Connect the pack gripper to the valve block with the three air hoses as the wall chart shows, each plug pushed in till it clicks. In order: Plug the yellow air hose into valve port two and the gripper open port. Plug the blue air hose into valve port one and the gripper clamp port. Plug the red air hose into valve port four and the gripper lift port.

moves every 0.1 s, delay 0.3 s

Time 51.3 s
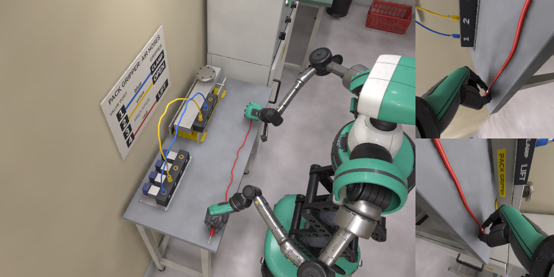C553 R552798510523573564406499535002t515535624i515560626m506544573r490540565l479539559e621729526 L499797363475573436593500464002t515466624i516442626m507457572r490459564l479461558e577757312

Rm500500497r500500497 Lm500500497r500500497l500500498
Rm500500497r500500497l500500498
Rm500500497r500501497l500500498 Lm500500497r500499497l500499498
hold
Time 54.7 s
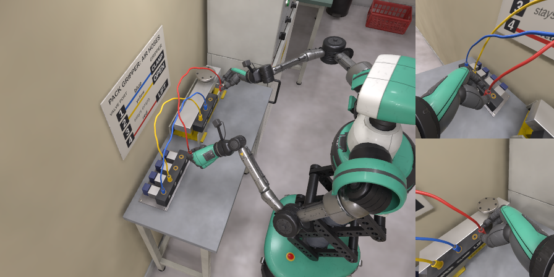C553 R511752513428566480474502597002t515535624i518559626m507545562r490543556l478542550e630719531 L476767432449567554572499569002t515465624i516442626m507455562r490457556l478458551e567769361

R500500500t504513496i502487496 Lt502489497i501513496
hold
Rt502513496
Ri502486495 Lt502487496
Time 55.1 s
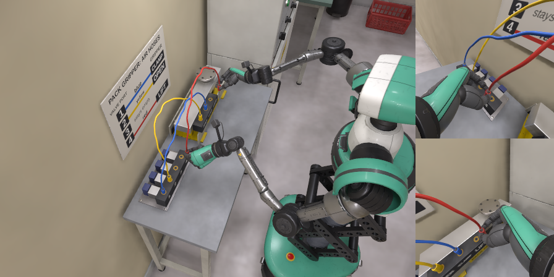C553 R510752513427565481474500597002t515535624i516559626m507545562r490543556l478542550e629719531 L474767432448566555572500569002t515466624i517442626m507455562r490457556l478458551e567768361

hold
hold
hold
hold
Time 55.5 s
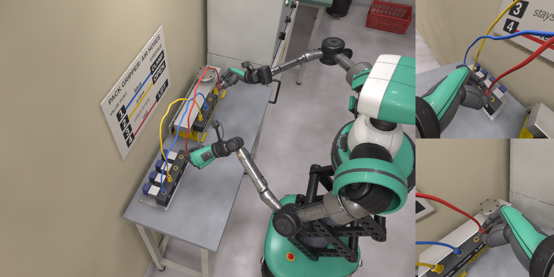C553 R510752513427566481474500597003t516535625i516559626m507545562r490543556l478542550e629719531 L474767432448566555572500569003t516467625i516442626m507455562r490457556l478458551e567768361

hold
hold
hold
hold
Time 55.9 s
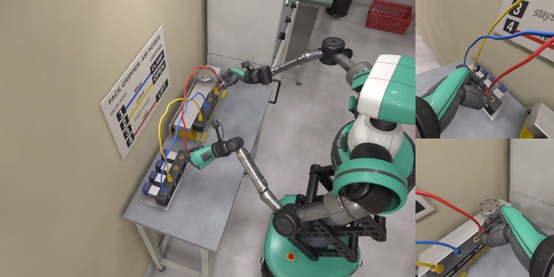C553 R510752513427566481474500597003t516535625i516559626m507545562r490543556l478542550e629719531 L474768432448566555572500569003t516466624i516442626m507455562r490457556l478458551e567768361

hold
hold
hold
hold
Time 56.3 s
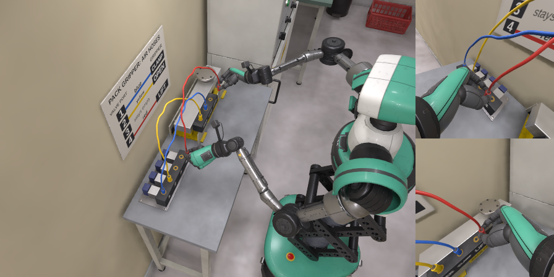C553 R510752513427566481474500597003t516535625i516559626m507545562r490543556l478542550e629719531 L474768432448566554572500569003t516466624i516442626m507455562r490457556l478458551e567768361

hold
hold
R492501497 L494500505500500501500
R483502495500500501500 L487501510e489491506
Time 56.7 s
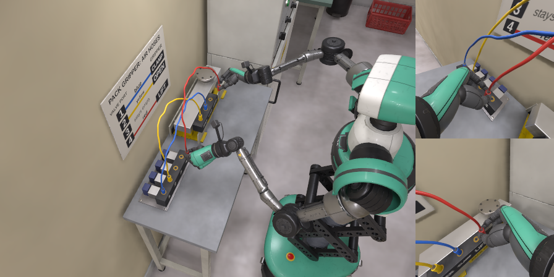C553 R510752513427566481474500597003t516535625i516559626m507545562r490543556l478542550e629719531 L474768432448566554572500569003t516466624i516442626m507455562r490457556l478458551e567768361

R478504493500500502500 L484503513500500502500e485487505
R479506494 L484504510t502486496i502514495e487488504
R485507495 L489504507t502484494i503516493
R492506497 L494503505500500501500t502481493i503519492
R498503499500500501500 Lt502488496i502512496
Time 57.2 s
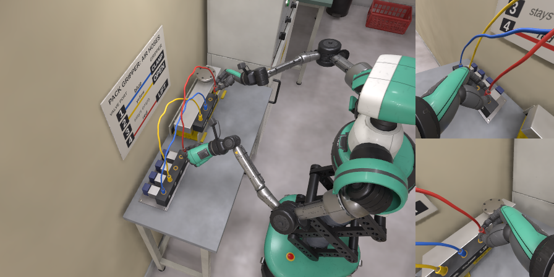C553 R504753512426565481474500597003t516535625i516559626m507545562r490543556l478542550e624721529 L470768435447565554572501569003t516466624i516442626m507455562r490457556l478458551e563765362

hold
R501500500
hold
R500500500
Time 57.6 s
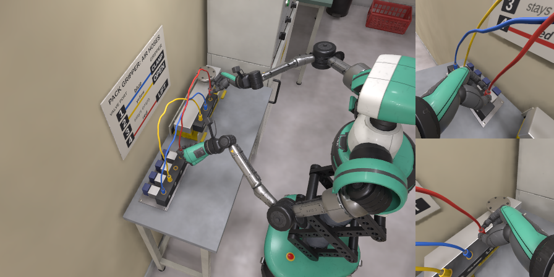C553 R500756510426564481474499597003t516535625i516559626m507545562r490543556l478542550e620722527 L467770438446564554572502569003t516466624i516442626m507455562r490457556l478458551e562764364

hold
hold
R500499500501500499500 L500500500498500500500
R500500500501500498500 L500501500496500499500e494495499
R500502500 L501502500e494495498
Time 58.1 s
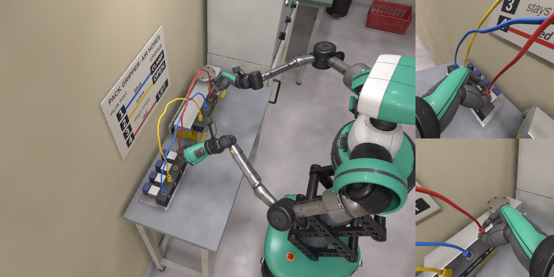C553 R500756510425564481474499597003t516535625i516559626m507545562r490543556l478542550e621722527 L467770438446564554572502569003t516466624i516441626m507455562r490457556l478458551e562764364

R500505500 L500504500
R500506499 L501506501
R500506499 L501506500
hold
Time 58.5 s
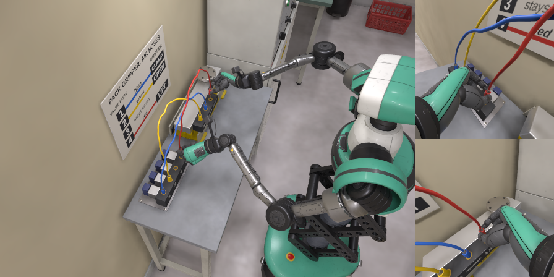C553 R500756511427565481474499597003t516535625i516559626m507545562r490543556l478542550e620722527 L467770437446567552572504569003t516466624i516442626m507455562r490457556l478458551e560762364

L500501500
L500500500
R501500500
Rt501513496
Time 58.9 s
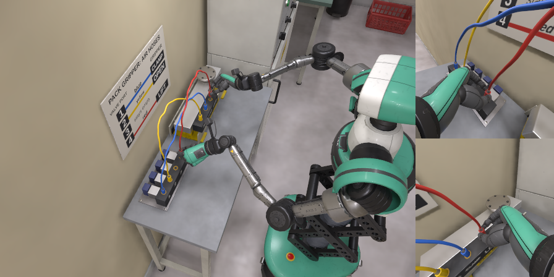C553 R500758510427565481474499597003t516535625i516559626m507545562r490543556l478542550e620723527 L467772438447567552572504569003t516466624i516441626m507455562r490457556l478458551e561763363

hold
hold
hold
R500501500t501516495i502484495 L500501500t501486495i503515494m500500501
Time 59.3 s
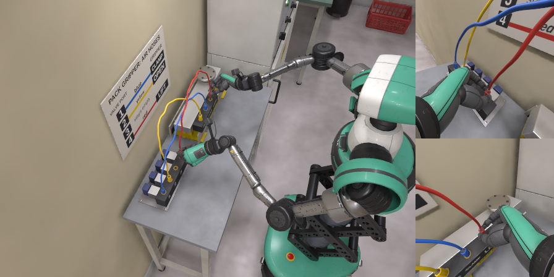C553 R500758510427565481474499597003t516535625i516559626m507545562r490543556l478542550e620723527 L467773438447567552572504569003t516466624i516441626m507455562r490457556l478458551e561763364

R500503500t501520493i503480492 L500503500t501482493i503520492
R500506500t502521492i504479491 L500506500t501481493i503520492
R500509500 L500509500t502480493
R500512500t502523491i503477490 L500511500
R499514501t500526489i500473487 L499514500t502477491i504524490
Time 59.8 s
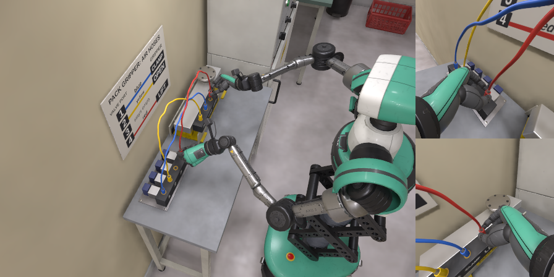C553 R500759510427565481474499597002t515535625i516559626m507545562r490543556l478542550e620723527 L467773438447567552572504569003t515466624i516442626m507455563r490457556l478458551e561763364

R498516502t500530487i502469485 L499516500t502473488i505527487
R498516501t503533484i506466482 L498516501t503469486i506531484
R499518501t503537481i507463479e498502499 L499516500t502466484i505535481
R498520501t503540478i508460476 L498518501t503463481i507538477
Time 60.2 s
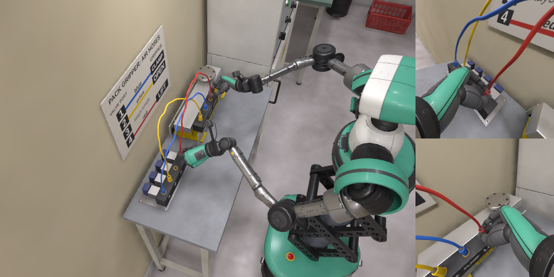C553 R500762510426565481474498597002t517536624i516559626m507545562r490543556l478542550e620725527 L467776437446566552572504569002t516466624i516442626m507455563r490457556l478458551e562764364

R497522501i508460475 L498521501t503462479i508539476
R497524501 L498524501i508540475
R497518501t502539478 Lt502463480
R498515501
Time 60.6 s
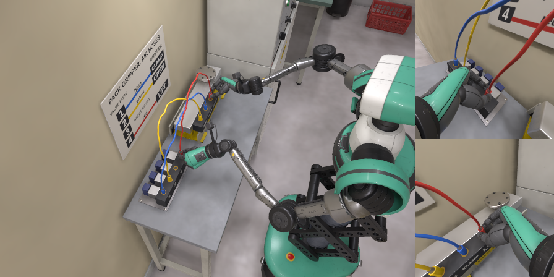C553 R500763510425564481474498597001t519536624i516559626m507545562r490543556l478542550e620725527 L467777437445565553572505569001t518465624i517442626m507455563r490457556l478458551e562764364

R498509501 L498507500
R498503501 L498501500
R498502501 L498500500
L499501500
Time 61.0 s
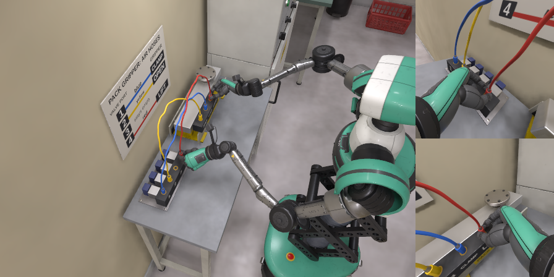C553 R500765510425564481474497597001t519536624i516559626m507545562r490543556l478542550e620726526 L467780438445565553572505569001t519464623i516442626m507455563r490457556l478458551e563765364

hold
hold
R499502501t501521492i504478491 L499501500t501480492i504522491
R499500501t501500500i500499500 L499500500t500499500i500501500
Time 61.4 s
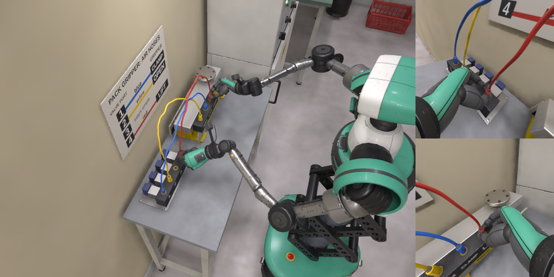C553 R500765510426565481474498597001t518536624i516559626m507545562r490543556l478542550e620726527 L467779438446566552572504569001t518464624i516442626m507455563r490457556l478458551e563765364

Rt500499500i500501500 Lt500501500i500499500
Rt500499500i500502500 Lt500501500i500498500
Rt500499499i500502499 Lt500501499i500498499
R501500500t500499499i500503499 L501500499t500502499i500498499
R508498502t499492500i499507500m500499504r500499504l501498502 L506498494t499508500i499492500m500500502r500500503l500501503e501501491
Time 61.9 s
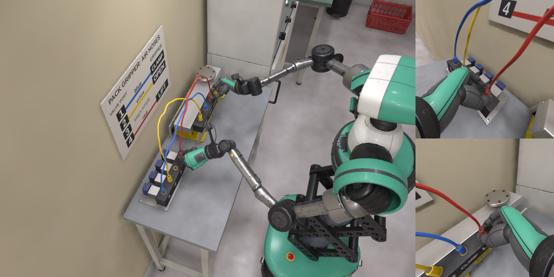C553 R500765510427565481474499597005t518533625i516560626m507545562r490543556l478542550e620725527 L467779438447567552572504569005t518467624i516440626m507455563r490457556l478458551e562765364

R518495505t498486500i499512500l501498505 L513495487t498513501i499488500m500501507r500501504
R531490506t498487500i500511500m500499508r500498507l500499504 L523490479t498512501i500488500m499500505r500502507l501502506
R540486506i500507500m500500505r500499504l500501504 L531486473m499500503l500501504
R546481505t499498500m500500506l500499504e540485513 L535481471i500497500m500500505r500499503l500500503e514509466
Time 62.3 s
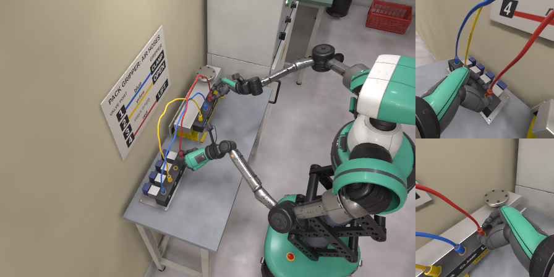C553 R502765511427565481474499597012t517528624i515566625m507544565r490542558l478540552e621725527 L468779436447567552572504569013t517472624i515434626m507455564r490458558l478459552e563765362

R546478503r500500502l501499504 L536478471r500500502l500500502e513505467
R544476500m500500503 L534476473m500500504r500500502e511503471
R539477498r500500502 L531477477e510502476
R530482497r500500502 L525482483r500501501l501500501e507501483
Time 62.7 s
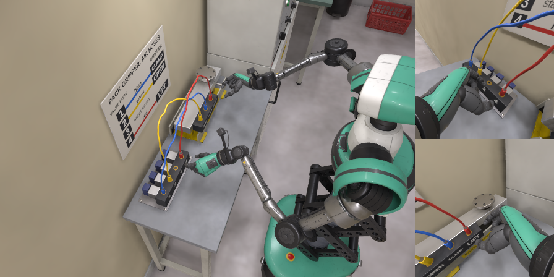C553 R518758513426565481474499597027t515518624i515575625m507544572r490541563l478539557e634722532 L481773426446567552572504569026t516482624i515425625m506456572r490459563l478460557e567769351

R520487498 L517486489r500501501
R510493499 L508493494
R503497500 Ll500501501
L500500500
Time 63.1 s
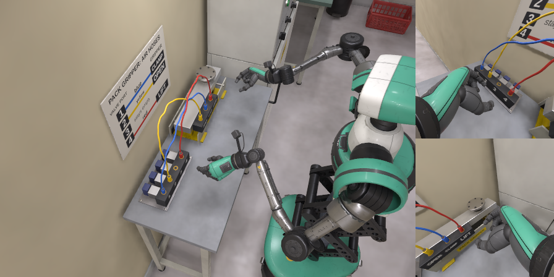C553 R532750512426565481474499597026t515518624i515575625m507544574r490540565l479539559e649716534 L492765417446566552572504569027t516482624i515425626m506456574r490460565l479460559e572770341

hold
hold
hold
hold
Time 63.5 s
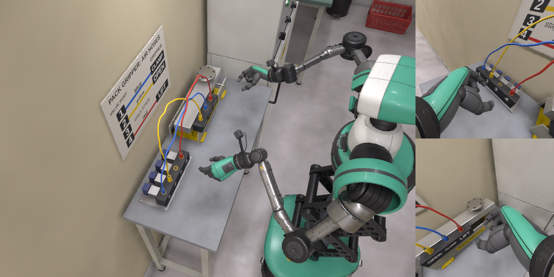C553 R533749512427565481474499597026t515519624i515575625m507544574r490540566l479539559e651715534 L494764416447567552572504569027t516482624i515425626m506456574r490460566l479461560e572770339

hold
hold
hold
hold
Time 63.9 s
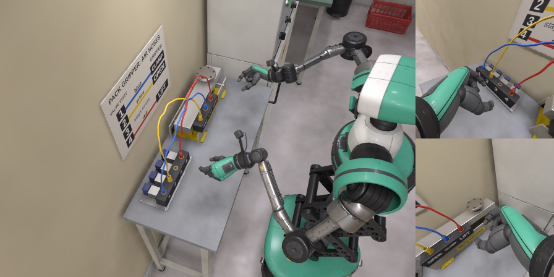C553 R534749512427565481474499597026t515519624i515575625m507544574r490540566l479539559e651715534 L494764416447567552572504569027t516482624i515425626m506456574r490460566l479461560e572770339

hold
hold
hold
hold
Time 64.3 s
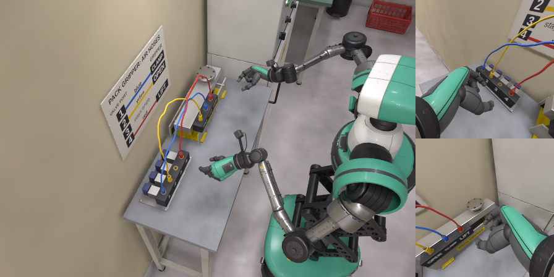C553 R534749512427565481474499597026t515519624i515575625m507544574r490540566l479539559e651715534 L494764416447567552572504569027t516482624i515425626m506456574r490460566l479461560e572770339

done
